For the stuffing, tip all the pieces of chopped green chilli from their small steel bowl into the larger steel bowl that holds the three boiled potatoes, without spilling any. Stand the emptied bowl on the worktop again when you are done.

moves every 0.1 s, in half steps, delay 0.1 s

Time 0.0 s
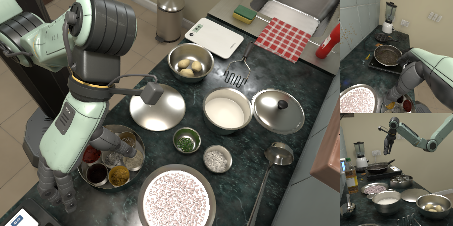C559 R474608281522596482426504433115t519487648i527625649m505626650r484626645e424600358

hold
R505504507t500503501i500496501m500496500r500496500
R514508518t500505501i500495501m500495500r500495500
R527518538498500500500i500495500m500495500r500495500
R540530558496498497500i500499500m500499500r500497500
R549538571492496497500t500510502i500495501m500497500r500498500
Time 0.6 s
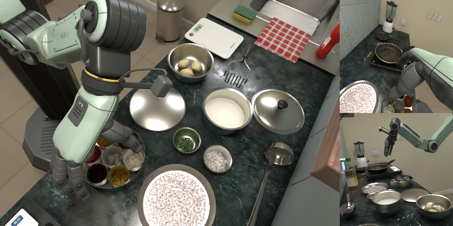C559 R477610286522596481426504433109t520492649i527619650m505621650r484621645e425601361

R552538574491496495500t500501500i500499500m500498500
R554542576489496492500t500506501i500496500m500498500
R554544574489496494500t500513501i500493501m500496500
R555546572489494494500t500497499i500502500m500499500
R554550574487494492500m500501500
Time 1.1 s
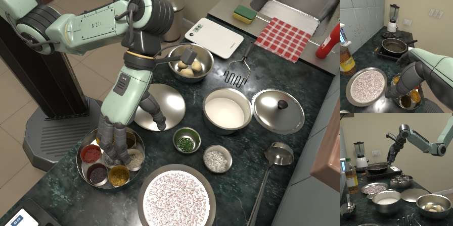C559 R492621306527592473429501430095t519501650i527614651m505617650r484619645e425608376

R553552572487494492500i500505499
R553554570485492492500
R551556566483492490500
R550562562481492489500
R545566551480490487500
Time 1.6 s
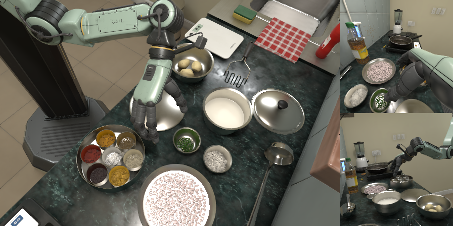C559 R508636325536585462433495426105t519494649i527618650m505618650r484619645e424613390

R539570540480488487500
R527560522483492490500
R515542506489496492500
R506524499495496495500
R500510498
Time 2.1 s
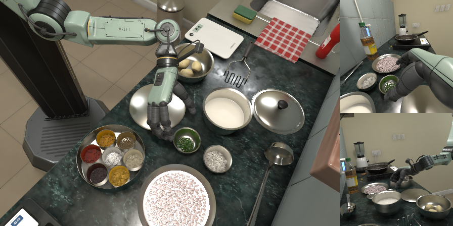C559 R518653334547574451438488422105t519494649i527618650m505618650r484619645e422615397

hold
hold
hold
hold
R503508494
R508518489
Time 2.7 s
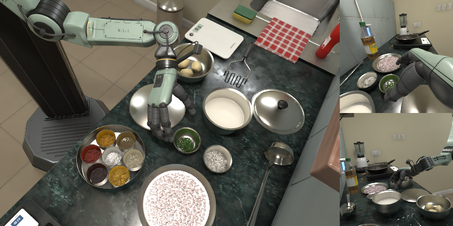C559 R518653333548573452439488422105t519494649i527618650m505618650r484619645e421616397

R512528486
R515534482
R515538482502502500500
R514540484
R512536486
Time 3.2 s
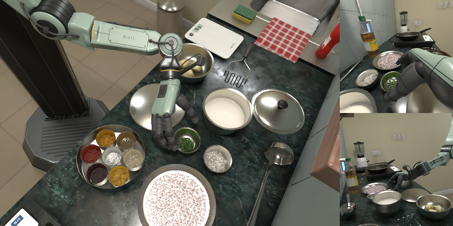C559 R521662329547574451438488422105t519494649i527618650m505618650r484619645e427612395

R510532487
R507522493
R503512496
hold
R500502500
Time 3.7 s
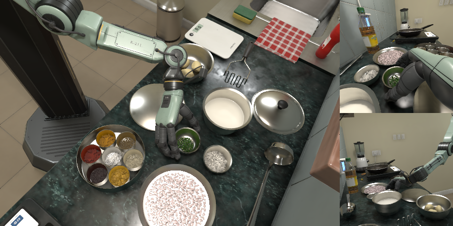C559 R524669326547574452438489422105t519494649i527618650m505618650r484619645e433606393

hold
hold
Rt500502500i500499500m500498500r500498500
Rt500506500i500496500m500495500r500495500
Ri500496500m500495500r500495500
Rt500505500i500496500m500495500r500495500
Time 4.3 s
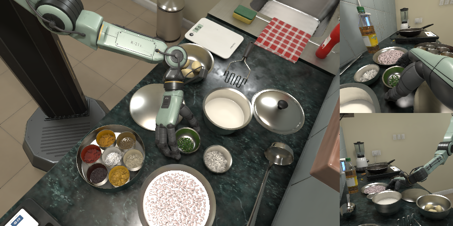C559 R524669326547574452438489422100t520497649i527616650m505616650r484617645e433606393

Rt500505500i500496500m500495500r500495500
Rt500505500i500496500m500495500r500495500
Rt500505500i500496500m500495500r500495500
Rt500505500i500496500m500495500r500495500
Rt500505500i500496500m500495500r500495500
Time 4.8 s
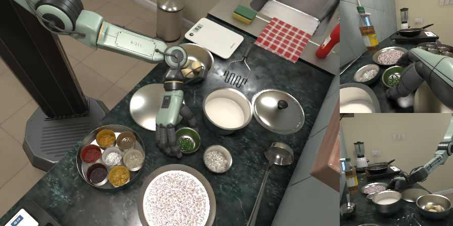C559 R524669326547574452438489422085t520505649i527609650m505608650r484609645e433606393

Rt500505500i500496500m500495500r500495500
Rt500499500i500501500m500495500r500495500
Rt500499500m500495500r500495500
Rt500505500i500498500m499500500r500498500
Rt500514500i500493500m500499500r500499500
